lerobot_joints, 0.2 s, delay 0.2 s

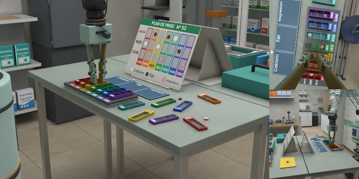R joints -29 49 109 0 22 120, 678 356 62, 0 0 -100, -100 1 0, 27. Torso joints 262. Base. Camera -242 -1112 546, 58 76 -30, 79 -61 -1
{"j1.pos": -28.8, "j2.pos": 49.2, "j3.pos": 108.9, "j4.pos": -0.2, "j5.pos": 21.8, "j6.pos": 119.8, "grip.pos": 15, "t1.pos": 261.8, "forward.pos": 0.0, "left.pos": 0.0, "turn_left.pos": 0.0}

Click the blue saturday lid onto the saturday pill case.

{"j1.pos": -24.1, "j2.pos": 47.5, "j3.pos": 110.1, "j4.pos": -0.3, "j5.pos": 22.2, "j6.pos": 111.8, "grip.pos": 43, "t1.pos": 261.9, "forward.pos": 0.0, "left.pos": 0.1, "turn_left.pos": 0.0}
